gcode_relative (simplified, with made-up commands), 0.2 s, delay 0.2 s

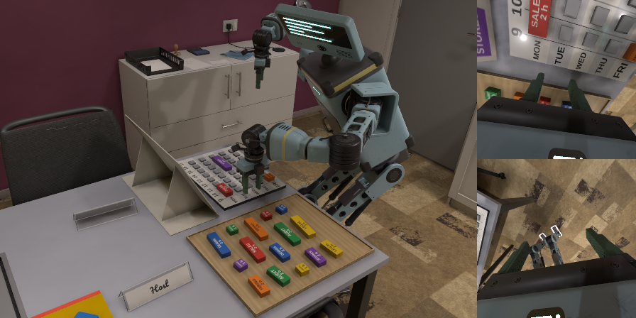R 335 -332 230, 0 1 -100, -35 -94 -1, 110. L 509 327 70, 0 1 -100, -91 -41 0, 48. Base. Camera 839 1611 945, -18 -85 -50, -98 19 4

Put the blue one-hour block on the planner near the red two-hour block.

T2 G91 G1 X-31.3 Y25.3 Z-3.1
